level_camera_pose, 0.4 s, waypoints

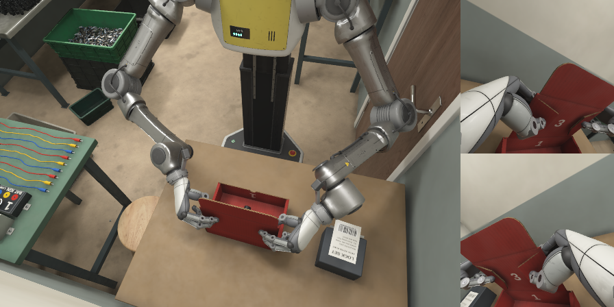R -104 784 280, 82 47 -32, -36 0 -93, 3, tips 16 34 132, 25 53 134, 9 55 133, -11 43 68. L 37 788 236, -86 47 20, 22 0 98, 3, tips 16 -33 133, 26 -52 134, 8 -53 134, -11 -47 60. Base. Camera 1808, -6 84 53, 100 7 0
R474696320582547468464500407003t500500500i500500500m500500500r500500500 L509697309414547520522500598003t500500500i500500500m500500500r500500500 B500500500

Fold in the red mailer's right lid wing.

R474696321582547468464500407000t500505499i499496499m499496499r500500499 L509698309414547520522500598000t491476492i496508496m497511494r500501500
